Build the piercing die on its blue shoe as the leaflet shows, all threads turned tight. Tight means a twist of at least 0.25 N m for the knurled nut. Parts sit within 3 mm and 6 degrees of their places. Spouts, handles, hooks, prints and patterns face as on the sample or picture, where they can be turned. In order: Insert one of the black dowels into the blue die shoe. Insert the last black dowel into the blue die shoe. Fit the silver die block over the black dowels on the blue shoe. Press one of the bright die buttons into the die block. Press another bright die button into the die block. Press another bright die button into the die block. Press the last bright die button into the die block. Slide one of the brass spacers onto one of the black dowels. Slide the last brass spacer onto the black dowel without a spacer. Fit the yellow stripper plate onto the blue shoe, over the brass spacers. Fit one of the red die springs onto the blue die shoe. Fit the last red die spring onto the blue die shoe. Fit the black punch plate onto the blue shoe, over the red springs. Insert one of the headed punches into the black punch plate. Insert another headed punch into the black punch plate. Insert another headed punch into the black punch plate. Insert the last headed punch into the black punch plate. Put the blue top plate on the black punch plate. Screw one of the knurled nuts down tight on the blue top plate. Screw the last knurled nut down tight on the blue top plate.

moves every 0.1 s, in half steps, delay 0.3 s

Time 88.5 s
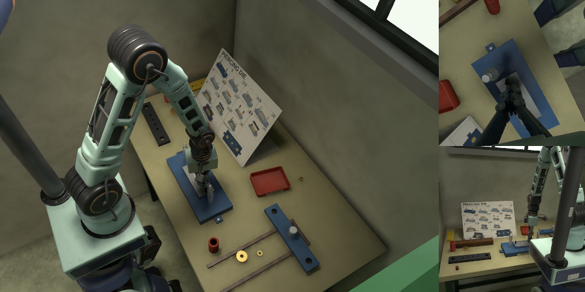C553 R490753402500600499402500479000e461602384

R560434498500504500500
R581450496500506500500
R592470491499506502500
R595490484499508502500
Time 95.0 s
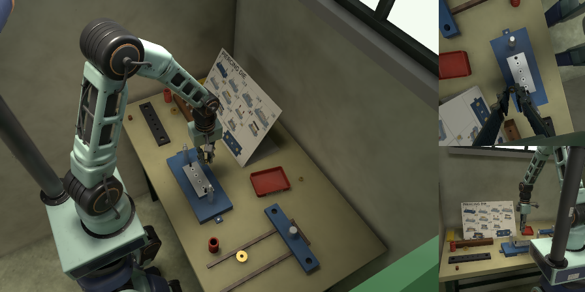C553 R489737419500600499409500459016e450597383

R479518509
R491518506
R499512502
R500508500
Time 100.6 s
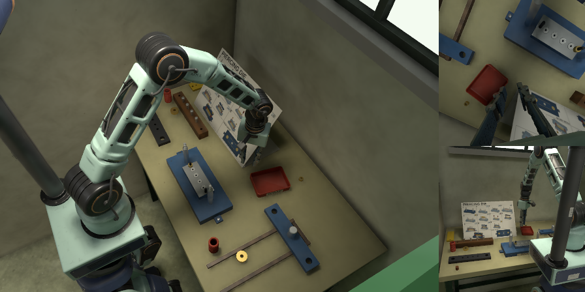C553 R536744420499600500407499538030e475616397

R584514496500536497500
R585512494500536500500
R585514494501536498500
R586520492501536498500
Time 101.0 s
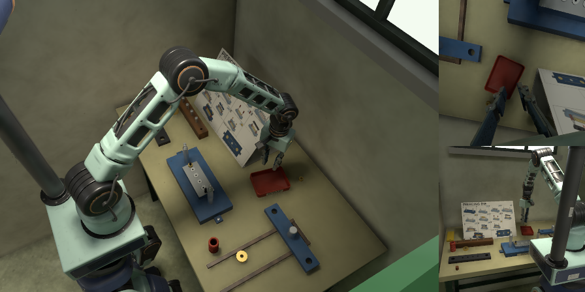C553 R555747418500600499422500563030e486628399

R581522493501534498500
R572524495501530498500
R556526498501524498500
R538528498500516497500
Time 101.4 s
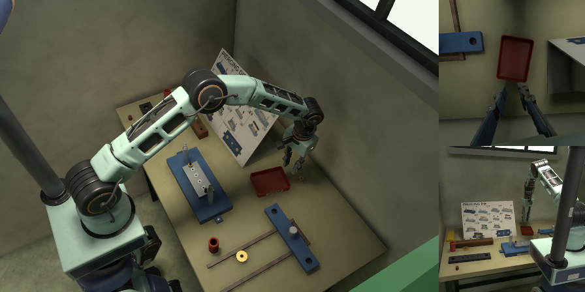C553 R574751417499600499442500582030e497644399

R520526499500508497500
R510520500
R503514500
R500508500
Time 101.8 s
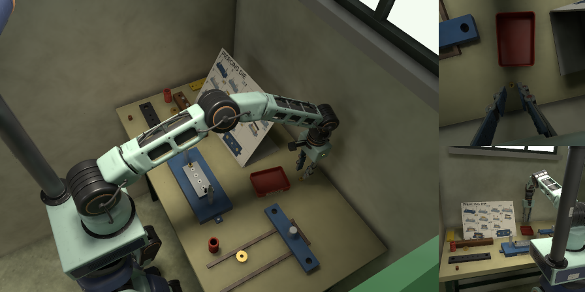C553 R583757417499600499453500588030e503657397

hold
hold
hold
R500512500
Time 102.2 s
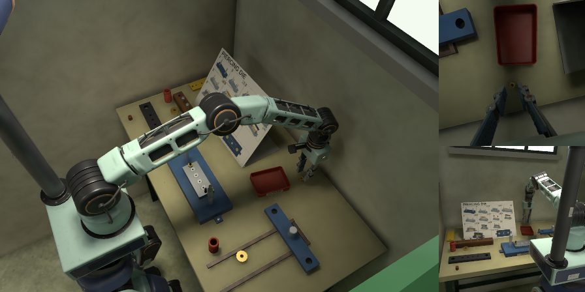C553 R583759416500600499454500589030e504658397

R500524500
R500530500502500501500
R499526502
R500520500
R499516502
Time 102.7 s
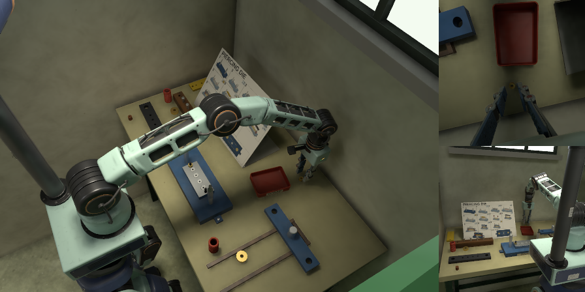C553 R583763416500600500453500588030e504661397

R500510500
hold
hold
R500500500500502500470
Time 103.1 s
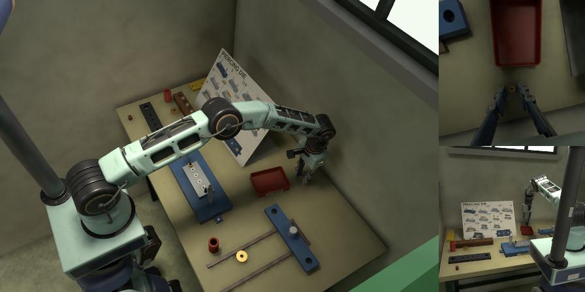C553 R583767416499600500453500588030e505662397

hold
hold
hold
hold
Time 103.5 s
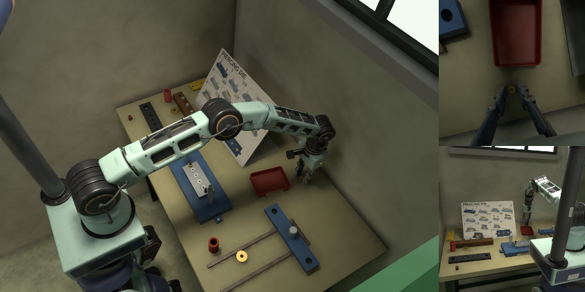C553 R583767416499600500454500589021e505663397

hold
hold
hold
R499486502
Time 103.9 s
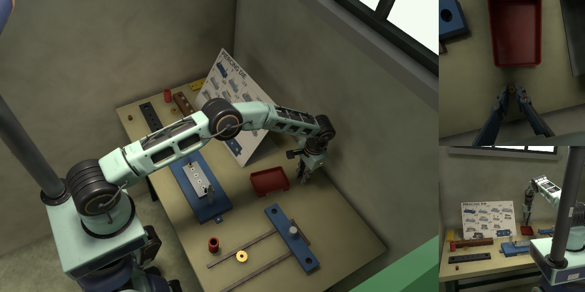C553 R583767416499600500454500589016e505663397

R496470502
R484454506500506500500
R466446510500514500500e468438524
R444444517500526500500
R425444523499534502500
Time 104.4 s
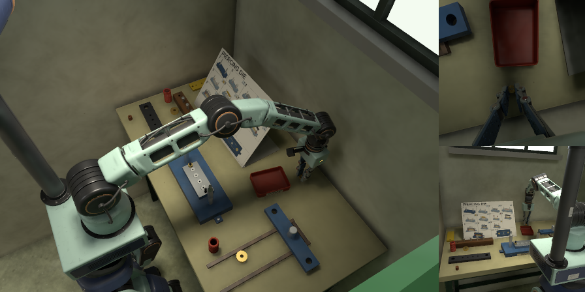C553 R582761417500600500456499590016e503657397

R417454520499536502500
R417462517499538502500
R419470511499538502500
R421472505499536502500
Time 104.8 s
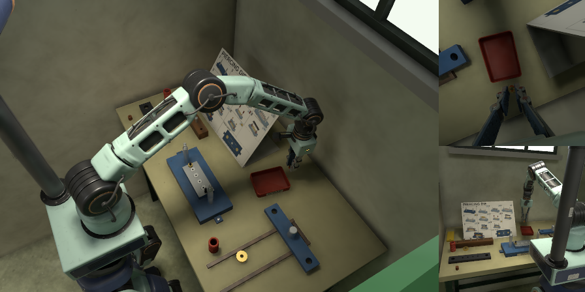C553 R567750421501600501478499598016e490638404

R422474504499536502500
R422474499499538502500
R424474493499538502500
R425472489500538503500
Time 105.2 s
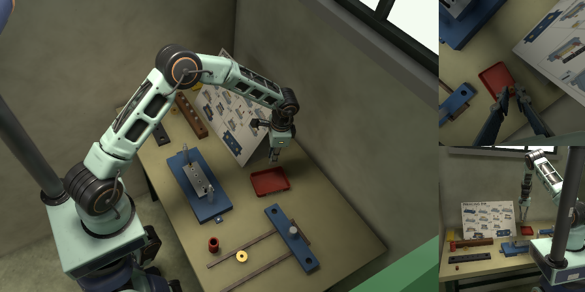C553 R549743423501600501507499600016e476625407

R426474484500536503500
R428474481499536502500e439460493
R428474476499536502500e438462491
R426474473499538502500
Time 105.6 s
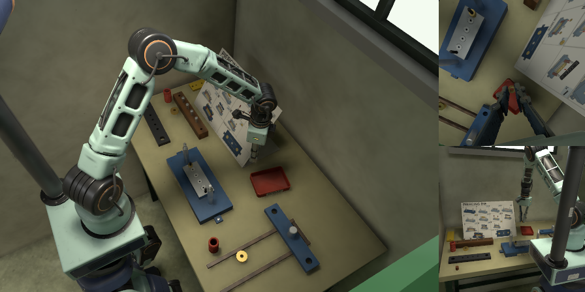C553 R532737420500600501535499594016e462614406

R430474468499538502500
R430476463499538502500
R432480457499536502500
R431486452499536502500
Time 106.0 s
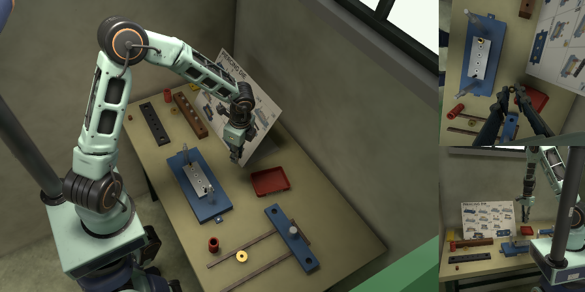C553 R516731414501600501561499579016e449605401

R434500448499538502500
R436518448499536502500
R454536458499526502500
R471548472499518502500
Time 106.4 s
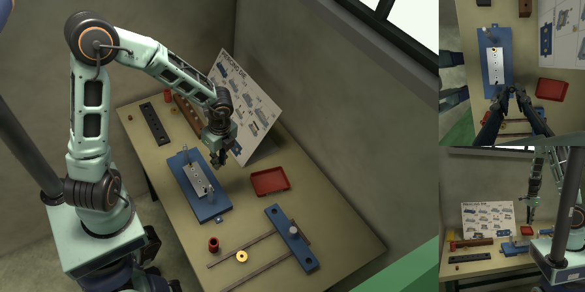C553 R501729403501600501581499559016e438597390

R486546485499510502500
R495536494
R498524499500500500500
R499514502
